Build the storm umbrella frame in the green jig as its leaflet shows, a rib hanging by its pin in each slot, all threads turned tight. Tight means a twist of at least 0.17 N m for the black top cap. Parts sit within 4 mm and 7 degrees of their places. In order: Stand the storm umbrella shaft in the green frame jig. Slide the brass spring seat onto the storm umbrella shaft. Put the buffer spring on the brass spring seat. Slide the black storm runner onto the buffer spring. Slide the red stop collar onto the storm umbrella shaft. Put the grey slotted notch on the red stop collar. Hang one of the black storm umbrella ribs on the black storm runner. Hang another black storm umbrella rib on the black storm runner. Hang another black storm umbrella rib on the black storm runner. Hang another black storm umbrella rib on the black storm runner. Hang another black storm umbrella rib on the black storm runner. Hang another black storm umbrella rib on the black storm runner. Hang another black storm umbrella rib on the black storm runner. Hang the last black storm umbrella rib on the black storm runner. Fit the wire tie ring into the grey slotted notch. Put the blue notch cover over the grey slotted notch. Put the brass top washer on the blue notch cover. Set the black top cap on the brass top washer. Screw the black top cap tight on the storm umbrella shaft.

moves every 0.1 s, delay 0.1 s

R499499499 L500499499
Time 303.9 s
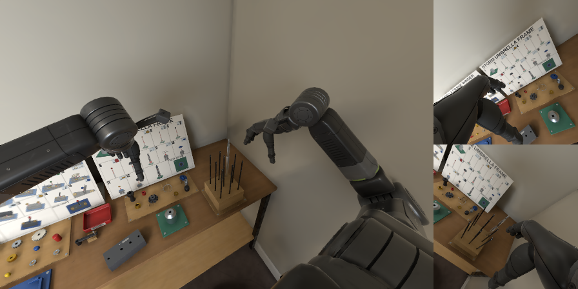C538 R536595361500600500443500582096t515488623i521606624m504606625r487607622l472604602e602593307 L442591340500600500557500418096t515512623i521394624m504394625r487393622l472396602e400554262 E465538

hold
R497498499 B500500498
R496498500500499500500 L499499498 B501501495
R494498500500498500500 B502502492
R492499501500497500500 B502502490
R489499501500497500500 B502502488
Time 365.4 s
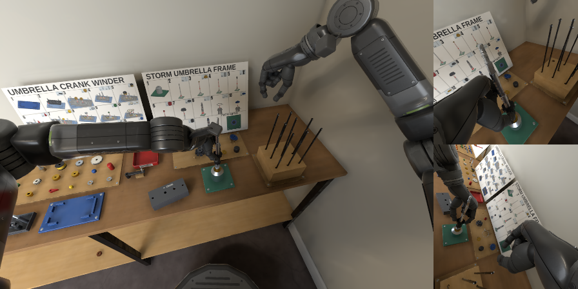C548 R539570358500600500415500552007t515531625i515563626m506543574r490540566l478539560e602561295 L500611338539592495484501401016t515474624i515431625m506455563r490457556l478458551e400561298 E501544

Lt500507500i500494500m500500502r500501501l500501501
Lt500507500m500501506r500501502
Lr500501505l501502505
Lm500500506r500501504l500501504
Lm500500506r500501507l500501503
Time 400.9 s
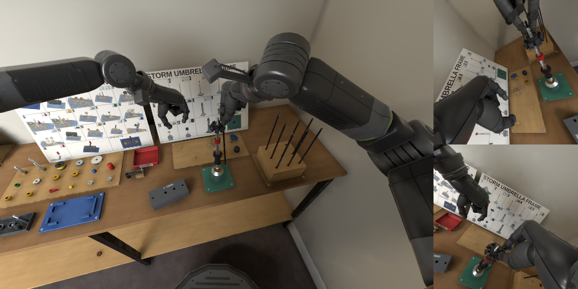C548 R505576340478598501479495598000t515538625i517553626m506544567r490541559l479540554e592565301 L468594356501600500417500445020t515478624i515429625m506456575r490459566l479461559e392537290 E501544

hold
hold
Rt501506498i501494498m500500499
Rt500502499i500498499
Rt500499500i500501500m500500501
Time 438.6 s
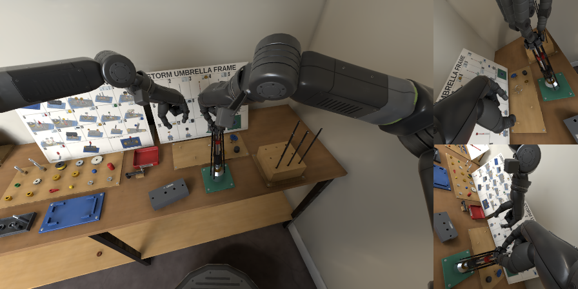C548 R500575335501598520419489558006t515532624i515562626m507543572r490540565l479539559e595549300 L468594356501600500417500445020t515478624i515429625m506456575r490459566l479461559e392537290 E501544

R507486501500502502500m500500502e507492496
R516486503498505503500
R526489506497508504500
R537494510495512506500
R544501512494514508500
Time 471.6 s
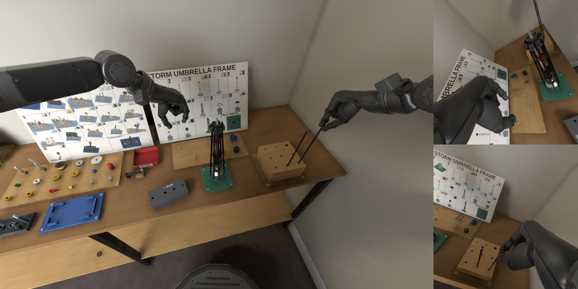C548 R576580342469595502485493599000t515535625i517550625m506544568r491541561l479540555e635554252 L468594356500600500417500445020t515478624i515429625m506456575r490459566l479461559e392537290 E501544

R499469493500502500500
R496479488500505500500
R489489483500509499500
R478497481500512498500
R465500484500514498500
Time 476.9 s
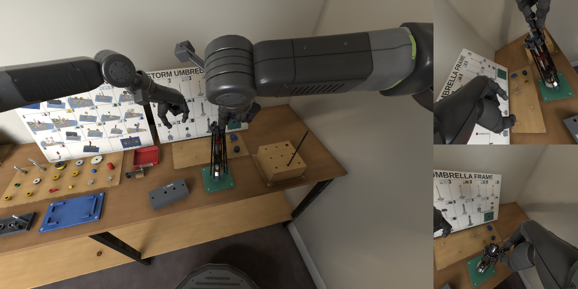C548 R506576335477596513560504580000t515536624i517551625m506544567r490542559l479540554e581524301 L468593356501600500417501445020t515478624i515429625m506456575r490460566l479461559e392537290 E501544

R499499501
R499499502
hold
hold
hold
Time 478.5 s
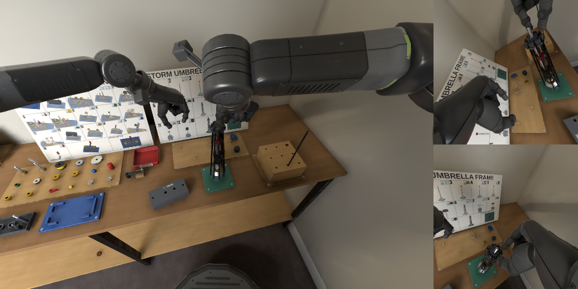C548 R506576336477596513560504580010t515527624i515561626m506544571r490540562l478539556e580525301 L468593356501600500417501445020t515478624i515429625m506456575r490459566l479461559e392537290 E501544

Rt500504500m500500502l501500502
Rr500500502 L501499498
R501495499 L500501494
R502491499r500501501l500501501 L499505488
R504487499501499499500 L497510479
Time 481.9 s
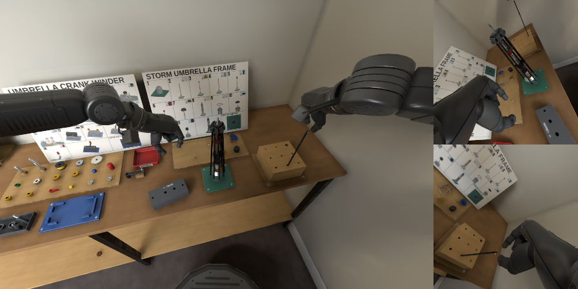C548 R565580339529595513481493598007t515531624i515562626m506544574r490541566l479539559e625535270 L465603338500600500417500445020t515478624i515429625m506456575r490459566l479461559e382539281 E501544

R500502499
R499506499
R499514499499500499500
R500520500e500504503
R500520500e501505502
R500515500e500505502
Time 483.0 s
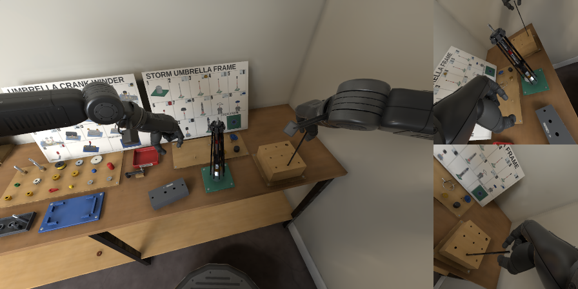C548 R564590340530595512481494598006t515531624i515562626m506544574r490541566l479539559e624537271 L465603337500600500417500445020t515478624i515429625m506456575r490459566l479461559e382539281 E501544

Ri501494500
Rt500504500i500496500
Rt500504500i500496500
Rt500504500i501495500
Rt500504500
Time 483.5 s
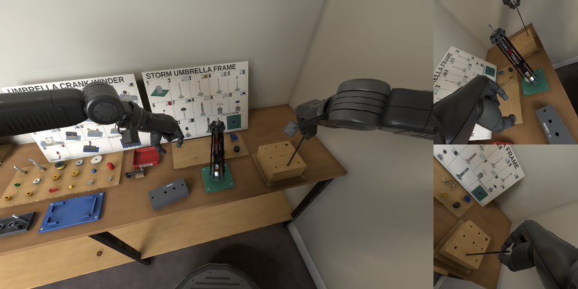C548 R564590340530595512481494598000t515537624i516554626m506544574r490541566l479539559e624537271 L465603337500600500417500445020t515478624i515429625m506456575r490459566l479461559e382539281 E501544

Rt500501500i500498500
Rt500504499i500495498m500500499r500500499
Rt501505498i501494497m500500497r500500497l500500497
Rt501508498i501493498
Rm500500497r500500497
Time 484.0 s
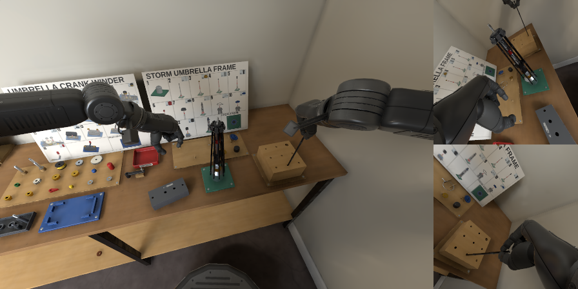C548 R564590340530595512481494598000t515538624i517553626m506544572r490541563l479539557e624537271 L465603337500600500417500445020t515478624i515429625m506456575r490460566l479461559e382539281 E501544

Rm500500497r500500497l501501498
Rt500506498i501492497m500500497l501501498
hold
Rt501506498i501493498m500500497r500501498l500501498
R500496499
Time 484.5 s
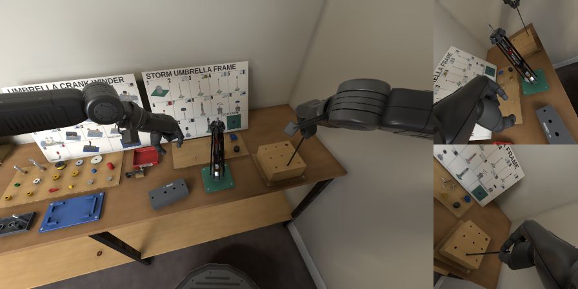C548 R564590340530595512481494598000t515538624i516552626m506544568r490541560l479540554e624537271 L465603337500600500417500445020t515478624i515429625m506456575r490459566l479461559e382539281 E501544

R500490499
R500479499
R500468499
R499463499e498483496
R497463499
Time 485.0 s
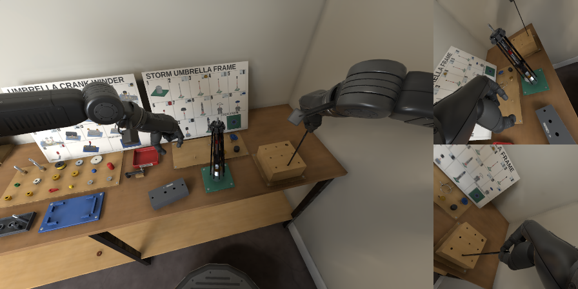C548 R564579340529595512481493598000t515537625i517552626m506544566r490541559l479541553e624533270 L465603337500600500417500445020t515478624i515429625m506456575r490459566l479461559e382539281 E501544

R490470501500502500500
R481481503500505501500
R468491506500509501500
R457498508501513502500
R449502509501515502500e449482542
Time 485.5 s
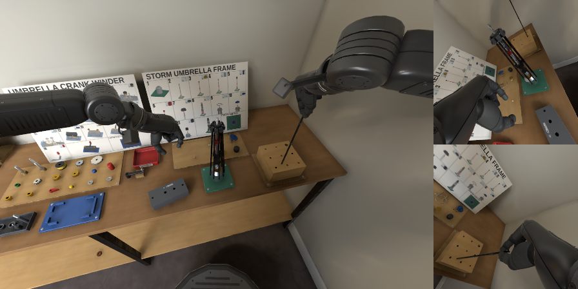C548 R550571342529595508495493600000t515537625i517552626m506544566r490541559l479541553e613525280 L465604338500600500417500445020t515478624i515429625m506456575r490459566l479461559e382539281 E501544

R445503509501516502500e442483541
R444502510501516502500e437487538
R444502509501516502500e435493534
R445502510501516502500e434496528
R444502510501516502500
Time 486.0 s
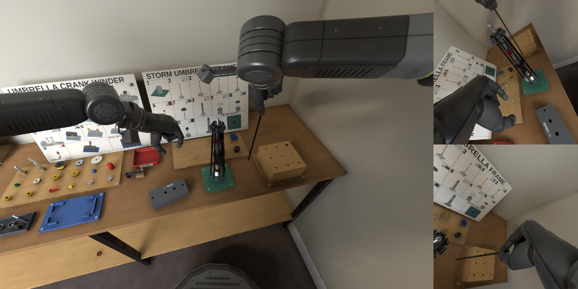C548 R525573347527596502520492598000t515537625i517552626m506544566r490541559l479541553e583520298 L465603337500600500417500445020t515478624i515429625m506456575r490460566l479461559e382539281 E501544

R445503509501516503500
R446503506501516503500
R450503501501516502500
R457503494501515502500e445506502
R470503488501513502500e461504499
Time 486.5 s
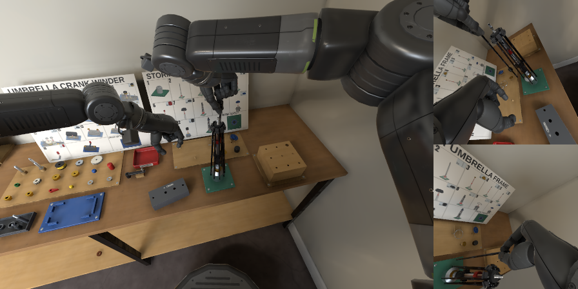C548 R499575349523597496547493588000t515537625i517552626m506544566r490541559l479541553e551523304 L465603337501600500417500445020t515478624i515429625m506456575r490459566l479461559e383539281 E501544

R484502485501510502500e478501498
R495501485500507502500e489502500
R502500489500505501500
R503500493
R503499496
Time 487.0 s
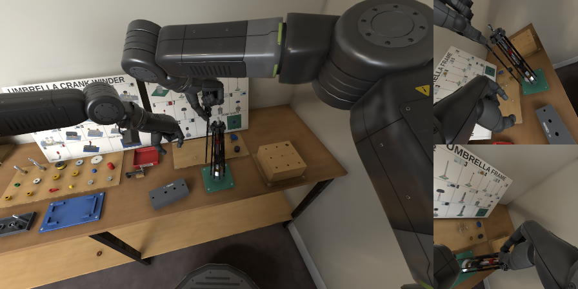C548 R495576343521598493557493582000t515537625i517552626m506544566r490541559l479541553e546523303 L466603337500600500417500445020t515478624i515429625m506456575r490459566l479461559e383539281 E501544

hold
Rt502507498i501495498
R501499499
hold
hold
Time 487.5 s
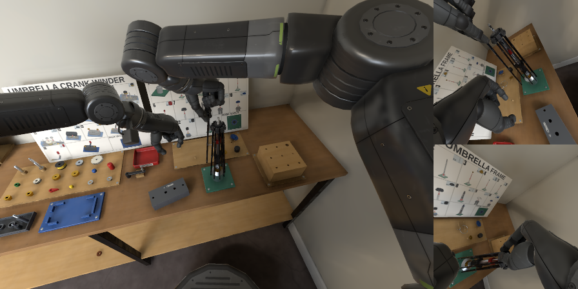C548 R495576343521598493557493582000t515537625i517550625m506544566r490541559l479541553e547523303 L466603337501600500417501445020t515478624i515429625m506456575r490459566l479461559e383539281 E501544

hold
R502499499
hold
hold
hold
R503499498500500501500
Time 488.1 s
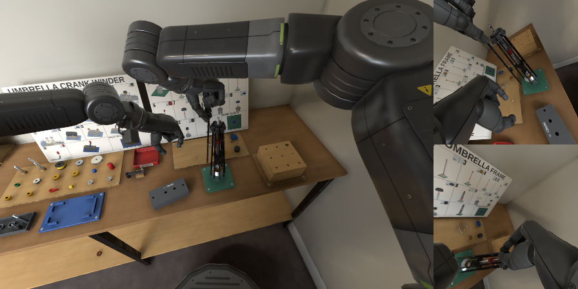C548 R495576343521598493557493582000t515536625i517550625m506544566r490541559l479541553e547523303 L466603337501600500417501445020t515478624i515429625m506456575r490459566l479461559e383539281 E501544

R504499498
R505499497500500502500
R506499496501500502500
R506499496
R505498498500500501500
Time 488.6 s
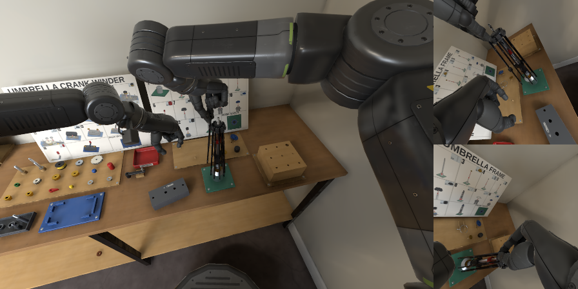C548 R497576342518598494557494582000t515536625i517550625m506544566r490541559l479541553e550523304 L466603337501600500417501445020t515478624i515429625m506456575r490460566l479461559e383539281 E501544

R503498499
R503499500
hold
R503499500
R503498498e500497499
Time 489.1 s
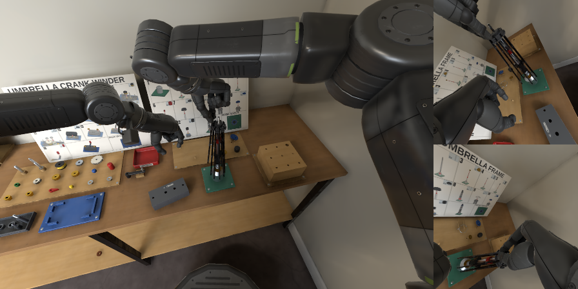C548 R498576342518598494557495582000t515536625i517550625m506544566r490541559l479541553e551523304 L465603337501600500417501445020t515478624i515429625m506456575r490460566l479461559e383539281 E501544

R503498497e501493497
R503499496e499490496
R503500496e500491496
hold
hold
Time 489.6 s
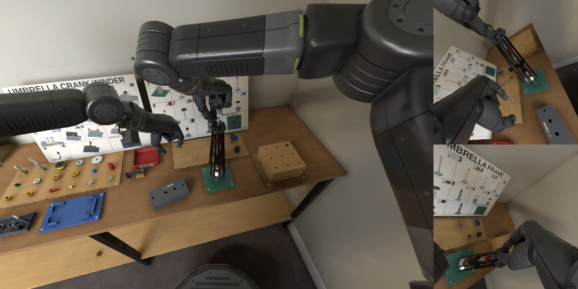C548 R499576341518598494557495582000t515536625i517550625m506544566r490541559l479541553e552520303 L465603337501600500417501445020t515478624i515429625m506456575r490459566l479461559e383539281 E501544

hold
R501498499501500501500
R501498498502500502500e500493497
R501498498502500503500e502491496
R501499499502500503500e502492496
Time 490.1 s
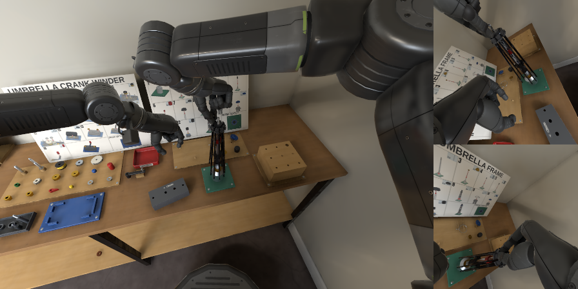C548 R499576341516599495557494582000t515536625i517550625m506544566r490541559l479541553e552518301 L466603337501600500417501445020t515478624i515429625m506456575r490459566l479461559e383539281 E501544

Re501496498
R501499499
hold
hold
hold
Lt500501500i500498500
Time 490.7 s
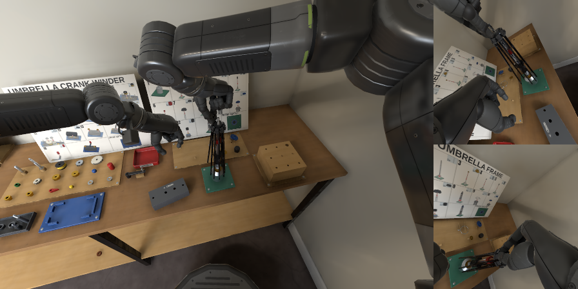C548 R499576341514599496557495582000t515536625i517550625m506544566r490541559l479541553e553516301 L465603337501600500417501445020t515478624i515429625m506456575r490459566l479461559e383539281 E501544

Lt500508501i499490501
Lt500520501i500481501
Lt500525500i500472499
Lt500525498i500475497
Lt500516498i500485497
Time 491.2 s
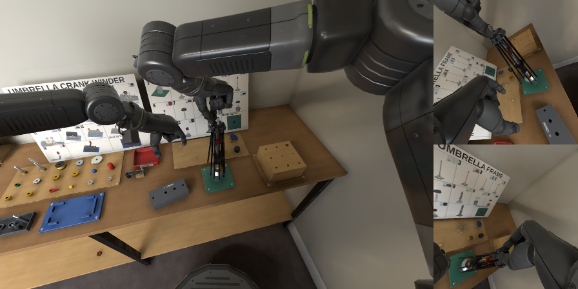C548 R499576341514599496557495582000t515536625i517550625m506544566r490541559l479541553e553516301 L465603337501600500417501445064t515506625i515397625m506456575r490459566l479461559e383539281 E501544

Lt500510498
hold
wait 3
Rt500505499i500499500
Rt500501500i500500501
Rt500499500i500501500
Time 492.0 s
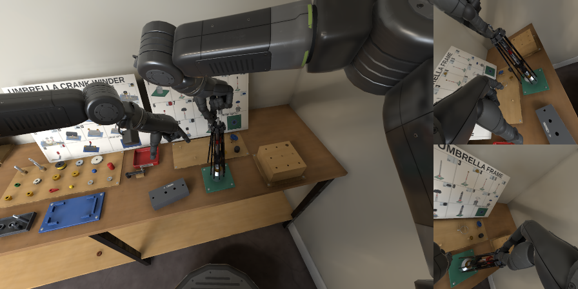C548 R499576341514599496557495582000t515536625i517551625m506544566r490541559l479541553e553516301 L465603337501600500417501445072t515512623i515395624m506456575r490459566l479461559e383539281 E501544

Rt500498500i500501500
Rt501498500i500502501
Rt500498499i499504501
Rt500493499i497516502m500500503r500500502l500500502
Ri498515501m500500505r500499504l500499504
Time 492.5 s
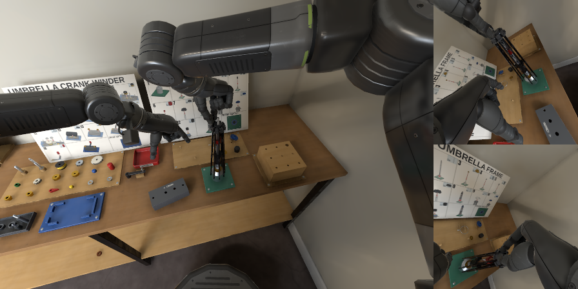C548 R499576341514599496557495582001t515533625i517553626m506544566r490541559l479541553e553516301 L465603337501600500417501445072t515512623i515395624m506456575r490459566l479461559e383539281 E501544

Rt500496500i499508499m500500506r500499505
Rt500501500m500500505r500499504l500498503
Rt500504500i500498499m500500502l500499503
Rm500500502r500500502l500500502
R501497499l501500501 L502500501t500495502i500510502
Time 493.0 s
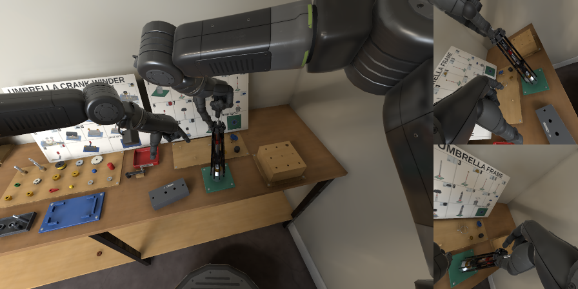C548 R499576341514599496557495582008t515530624i515563626m507544573r490540565l478539559e553516301 L465603337501600500417501445072t515512623i515395624m506456575r490460566l479461559e383539281 E501544

R501494499 L505503504500499500500t500490502i500516501
R502489500 L510509511499498499500t500488501i500516497
R504485500500498501500 L517516519498496499500t500488500i500512491
R506484501500494501500t500495500i500505500 L522521527497495498500i501511484
R510486502500490501500t500491500i500509500 L527525532497494497500i500505491e530511530
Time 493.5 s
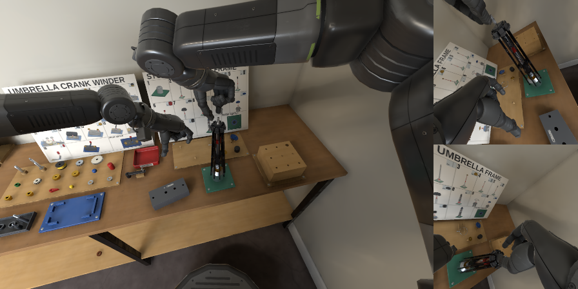C548 R500571342514599497555495584008t515530624i515563626m507544574r490540566l479539559e555514300 L471610345502600497419500441044t515496626i515418616m506456575r490459566l479461559e390541289 E501544

R513490503499486501500 L529528536497494496500t500499497i500503492e536515532
R516494504499483502500 L530530537497493497500t500496493i500501496
R517498505499481502500 L530530538498493497500t501490486
R518500505499481502500 L530531537498493497500t501489490i500501500
R518499505499480502500 L529530537498493496500t500496501i501504499m500500498r500500498l500500499
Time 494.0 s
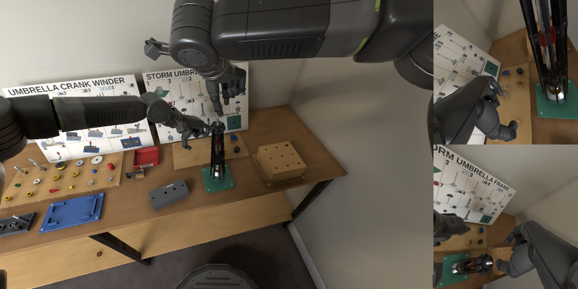C548 R506569344512599499529498596020t515522624i515571626m507544574r490540566l479539559e570514299 L486625363508599492426501432033t516487613i516421608m506456575r490459566l479461559e408552303 E501544

R518499505499480502500 L529530536497493496500t499502501i500500499m500500499r499500500l500501500
R518499506499481502500 L526528532498494497500t500500495i500499500
R518500506499481502500e533508492 L522526526498495498500t499498495i500501500r499500500
R518499505500480502500 L516521519499496498500t499501497i500499500m500500501r501500500
R518499505500480502500 L510514511t499501499i500500499r501500500
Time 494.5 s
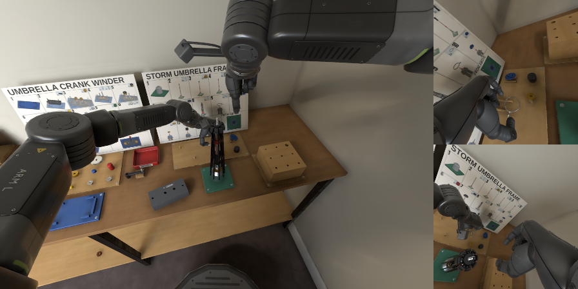C549 R515569348509600501495500600020t515522624i515571626m507544574r490540566l479539559e587518295 L498639378514598487433500426031t515486611i516423607m506456574r490460566l479461559e428567308 E501544

R517499505499481502500 L504507504t501499497i500498500
R517500506499481501500 L501503500501499500500t501498496
R517500506499480501500
R516499505499480502500
R517500505499481502500
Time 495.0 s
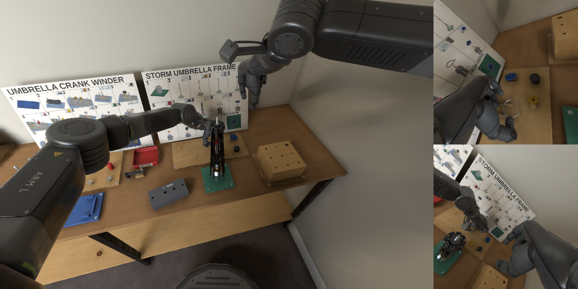C549 R523569351506600502461501592020t515522624i515571626m507544574r490540566l479539559e600526291 L499641379515598488434501425031t516485607i516421607m506456574r491460566l479462559e430569309 E501544

R517499506499481502500
R517500506499480502500e515514494
R517499506499480502500e512512495
R517499506499480501500
R517499506499480501500
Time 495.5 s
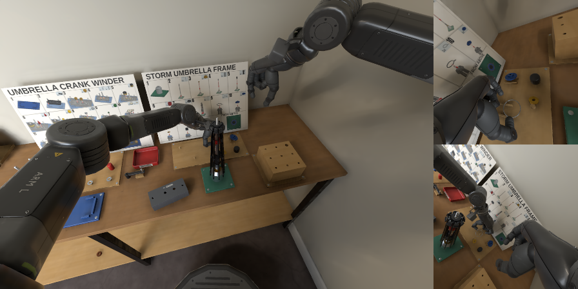C548 R532570355503600501433501574020t515522624i515571626m507544574r490540566l479539559e608533288 L499641379515598488434501425031t516485607i516421607m506456574r491460566l479462559e430570309 E501544

R516500505499481502500
R514500505500483502500
R511499504500487501500
R507498502500491500500
R504499500499494500500 L499498499
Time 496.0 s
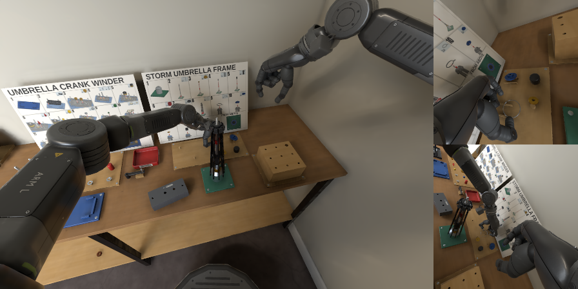C548 R538570357500600500416500554020t515522624i515571626m507544574r490540566l479539559e609538288 L499641379515598488434501425031t516485607i516421607m506456574r491460566l479462559e430570309 E501544

hold
R499499499500499500500
hold
hold
hold
hold
